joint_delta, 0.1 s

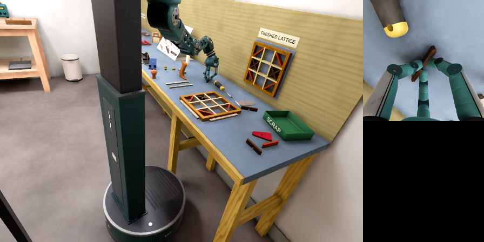R joints -26 54 40 -40 -93 -93, 616 181 883, 0 0 -100, -45 89 0, 12, tips 0 -11 153, 15 9 154, -14 8 154. Torso joints 666. Base. Camera -420 -732 1393, 56 62 -55, 78 -62 10

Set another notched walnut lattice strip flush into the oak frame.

R500498542498470474488t500511495i491494495m510494495 B500500500
